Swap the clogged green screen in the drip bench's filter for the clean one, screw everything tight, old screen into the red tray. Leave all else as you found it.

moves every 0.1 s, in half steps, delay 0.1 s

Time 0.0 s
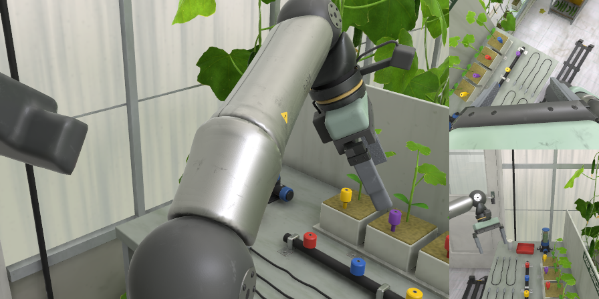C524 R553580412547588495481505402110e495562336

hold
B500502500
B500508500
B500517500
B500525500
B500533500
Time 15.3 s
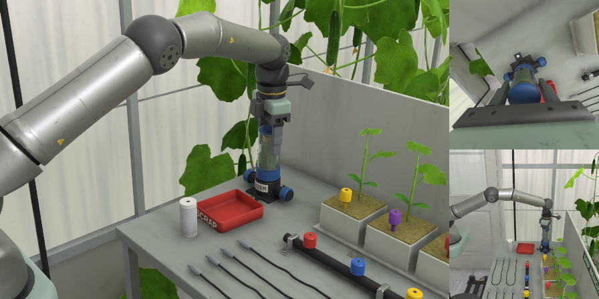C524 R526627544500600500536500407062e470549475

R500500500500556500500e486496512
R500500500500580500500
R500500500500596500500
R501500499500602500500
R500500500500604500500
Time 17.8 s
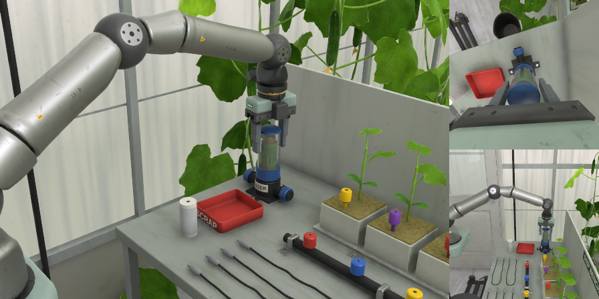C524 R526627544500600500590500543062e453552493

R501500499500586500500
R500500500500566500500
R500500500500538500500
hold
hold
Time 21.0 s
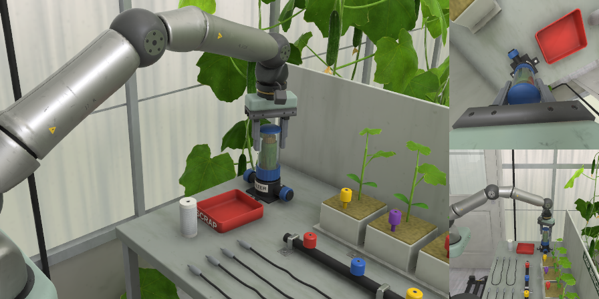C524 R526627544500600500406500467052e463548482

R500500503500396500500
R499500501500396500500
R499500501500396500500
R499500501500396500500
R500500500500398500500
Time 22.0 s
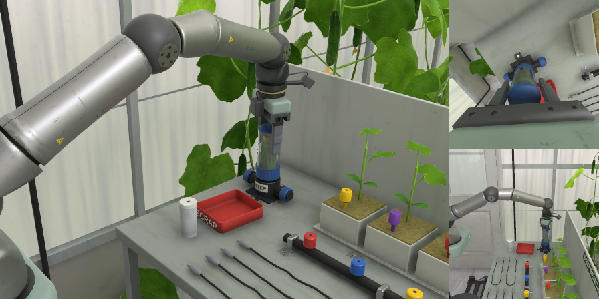C524 R526627544500600500536500407062e469549476

hold
hold
R500500500500526500500
R500500500500556500500
R500500500500580500500
R500500500500596500500
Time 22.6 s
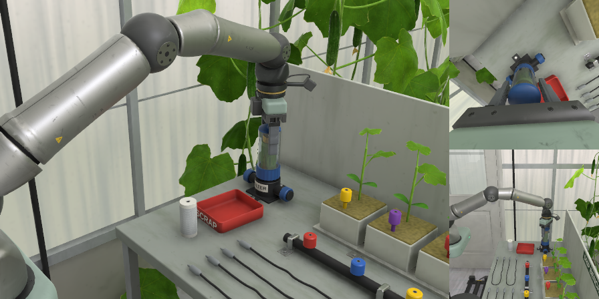C524 R526627544500600500508500400062e468548476

R499500501500602500500
R500500500500604500500
R500500500500604500500
R500500500500604500500
R500500500499604501500
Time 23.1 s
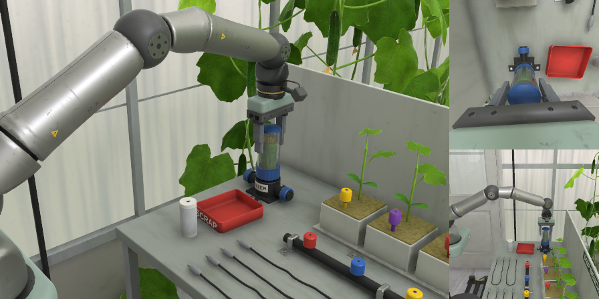C524 R526627544500600500416500445062e464548481

R500500500499604501500
R500500500500604500500
R500498500500604500500
R500500500500604500500e482502519
R500502500500604500500
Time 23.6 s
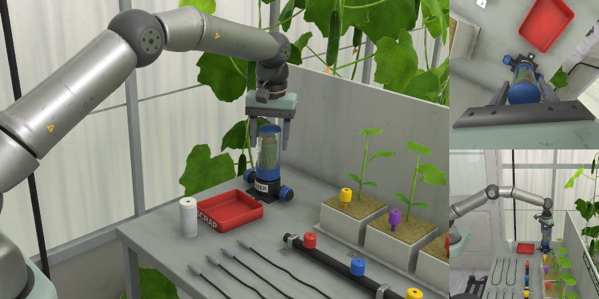C524 R526627544500600500405500531062e461548483

R499500501500604500500
R501500499500604500500
R500500500500604500500
R500500500500604500500
R500500500500604500500
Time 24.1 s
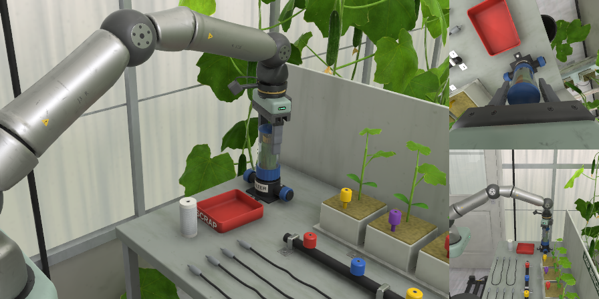C524 R526627544500600500474500596062e457549488

R500500500500604500500
R500500500500604500500
R500500500500604500500
R500500500500604500500
R499500501500604500500
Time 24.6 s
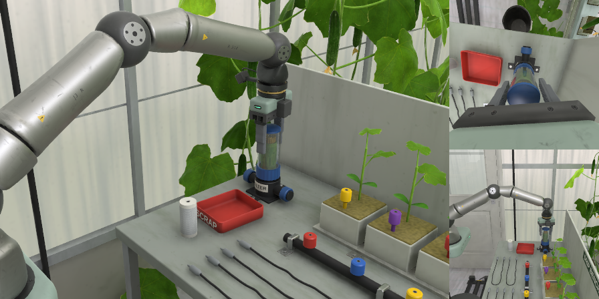C524 R526627544500600500573500568062e454551492

R500500500500604500500
R500500500500602500500
R500500500500586500500
R500502500500566500500
R500500500500538500500
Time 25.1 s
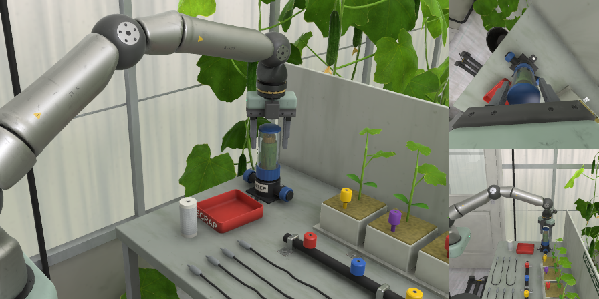C524 R526627544500600500600500495062e452552494

hold
hold
R500500500500500500478
hold
hold
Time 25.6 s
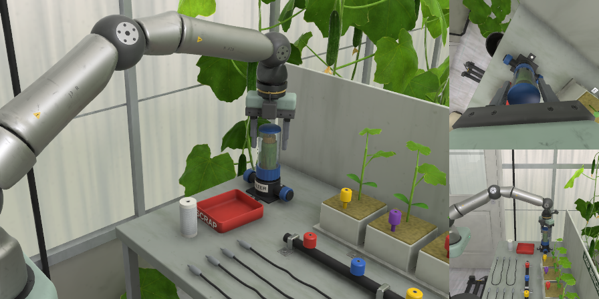C524 R526627544500600500599500484052e451553495

hold
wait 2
R500500500500474500500e499502501
R500500500500444500500
R500500500500422500500
R500500500500406500500
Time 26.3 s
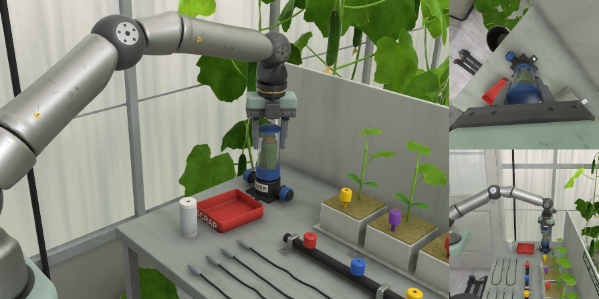C524 R526627544500600500599500512052e451553494

R500500500500400500500
R500500500500398500500
R500498500500398500500
R500498500500398500500
R501498501500398500500
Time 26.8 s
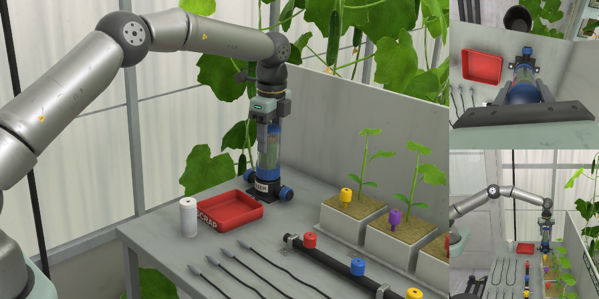C524 R526627544500600500548500588052e454550491

R501498501500398500500
R501498501500398500500
R501498501500398500500
R501498501500396500500
R501498501500398500500e508498491
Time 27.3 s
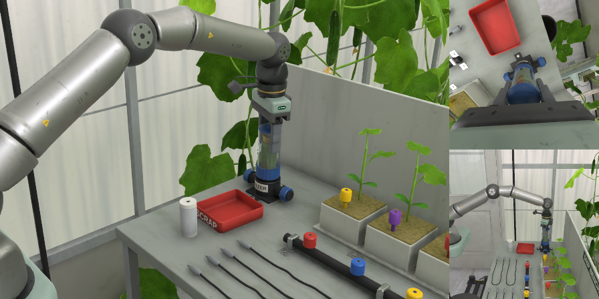C524 R526626544500600500446500584052e458548486

R501498501500398500500
R501498501500398500500
R501498501500398500500
R501498501500398500500
R501496501500398500500
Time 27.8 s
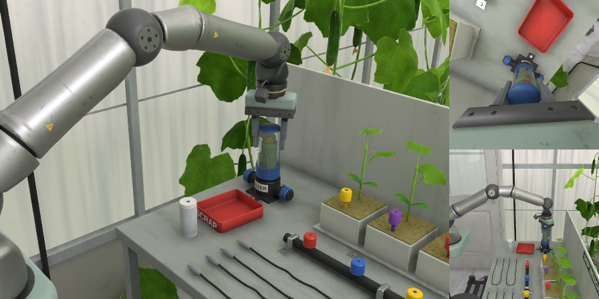C524 R526626544500600500401500513052e461548484

R501496501500398500500
R501496501500398500500
R500496503500398500500
R500496503500398500500
R499496501500396500500
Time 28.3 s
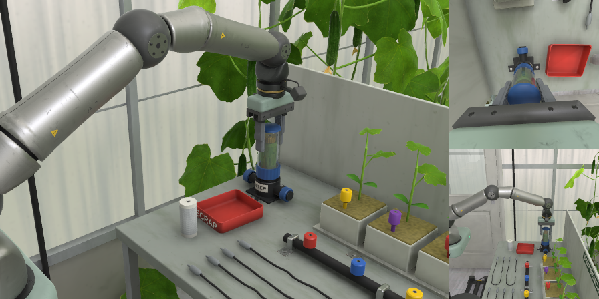C524 R526626544500600500434500425052e464548480

R500496500500396500500
R500496500500400500500
R500496500500416500500
R500498500500436500500
R499500501500464500500
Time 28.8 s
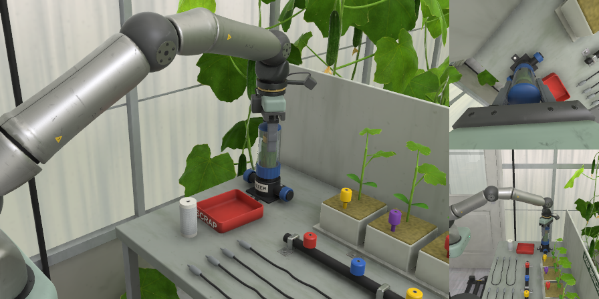C524 R526626544500600500521500402052e468548476

R500500500500488500500
hold
hold
R500478500
R500454500
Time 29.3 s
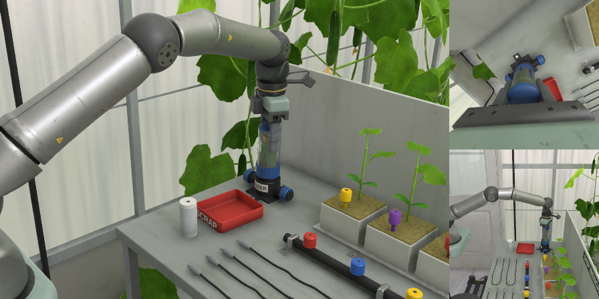C524 R526625544500600500526500403052e469548476

R500430500
R500420500
R500414500
R499414499
R497422494
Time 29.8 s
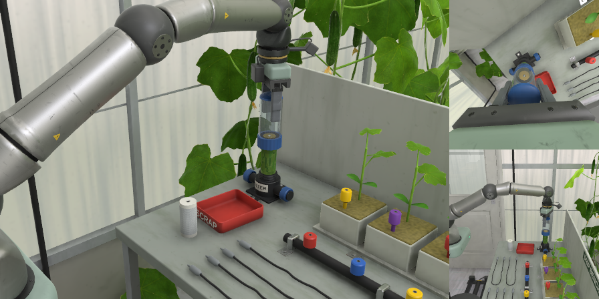C524 R526605544500600500526500403052e466545475

R497432486
R496454463500498500500
R493476438500496500500
R488492414500494500500e472420431
R487498401500494500500
